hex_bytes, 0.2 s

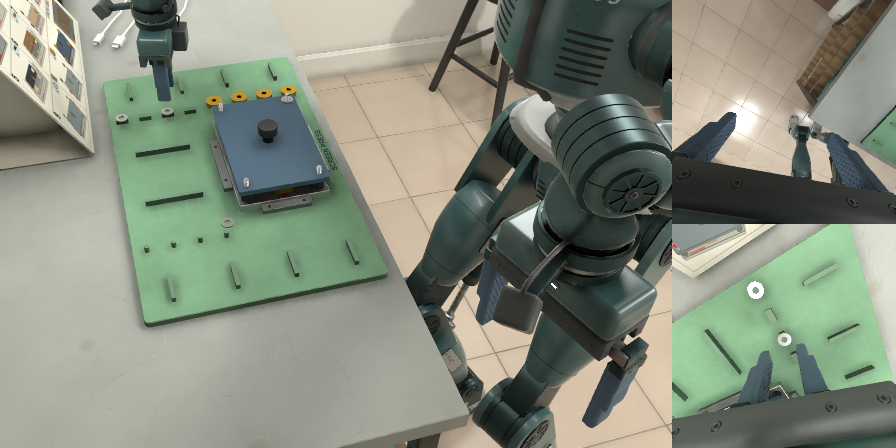R -255 772 1106, 1 100 0, -3 0 100, 30. L 183 522 389, 0 100 0, -58 0 81, 110. Base. Camera 842, 2 70 72, 100 -3 0

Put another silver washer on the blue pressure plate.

81180A8D9800800800B9C800800800800800800000800800800
